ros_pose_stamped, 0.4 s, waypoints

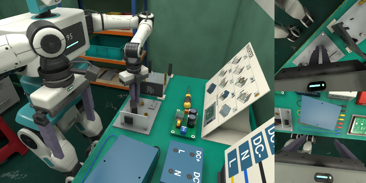R 356 -277 208, 0 0 -100, 0 -100 0, 128. L 357 123 31, 0 0 -100, 55 84 0, 12. Base. Camera 647 -531 579, -32 76 -57, 93 37 -3
right_pose: {position: {x: 0.3564, y: -0.2765, z: 0.2076}, orientation: {x: -1.000, y: 0.000, z: 0.000, w: 0.001}}
right_gripper: {position: 0.1280}
left_pose: {position: {x: 0.3570, y: 0.1233, z: 0.0309}, orientation: {x: -0.286, y: -0.958, z: 0.001, w: 0.002}}
left_gripper: {position: 0.0122}
base: {forward: 0.0000, left: 0.0000, turn_left: 0.000}

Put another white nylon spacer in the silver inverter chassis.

right_pose: {position: {x: 0.3563, y: -0.2766, z: 0.2076}, orientation: {x: -1.000, y: 0.000, z: 0.000, w: 0.001}}
left_pose: {position: {x: 0.3564, y: 0.1442, z: 0.0891}, orientation: {x: -0.258, y: -0.966, z: 0.001, w: 0.000}}
left_gripper: {position: 0.0083}
